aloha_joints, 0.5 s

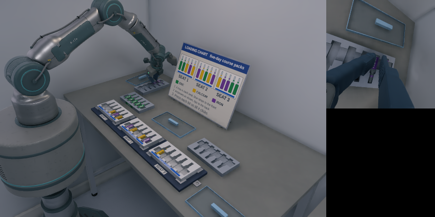R joints 3 59 79 56 36 46, 763 85 46, 32 46 -82, 95 -13 30, 13. Torso joints 252. Base. Camera -257 -972 718, 61 60 -52, 69 -72 -1
[0.047, 1.026, 1.377, 0.970, 0.620, 0.796, 0.15, 0.252, 0.000, 0.000, 0.000]

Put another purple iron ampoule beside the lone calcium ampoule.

[0.048, 1.051, 1.361, 0.983, 0.612, 0.780, 0.15, 0.252, 0.000, 0.000, 0.000]
